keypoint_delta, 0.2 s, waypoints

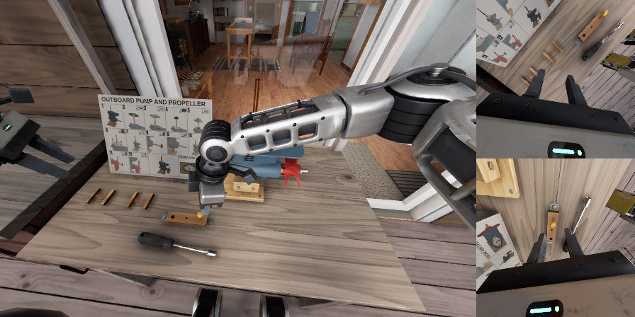R -88 378 213, -25 97 -3, 23 3 -97, 36. L -407 272 250, 31 94 14, 42 0 -91, 42. Base. Head 5 45. Camera 505, 0 71 71, 100 0 0

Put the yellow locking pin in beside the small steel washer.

R475531506499500493501498493 L500500500 B500500500 E500500
